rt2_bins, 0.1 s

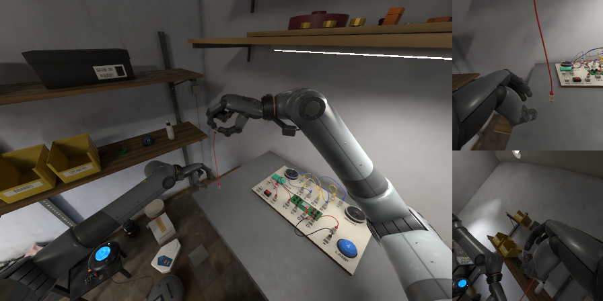R 512 32 1275, 11 66 -74, 12 73 67, 1, tips 17 33 108, 25 55 110, 6 45 65, -13 42 58. L 601 86 964, -4 -54 -84, -90 39 -21, 29, tips 17 -24 123, 26 -69 124, 6 -70 124, -13 -41 67. Base. Head 0 36. Camera 137 1 1471, 81 0 -59, 0 -100 0

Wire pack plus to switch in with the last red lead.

0 128 128 128 128 128 128 254 128 128 128 128 128 128 128 128 128 128 128 128 128 122 129 140 135 130 179 128 128 128 128 128 128 128 128 128 128 128 128 128 128 128 128 128
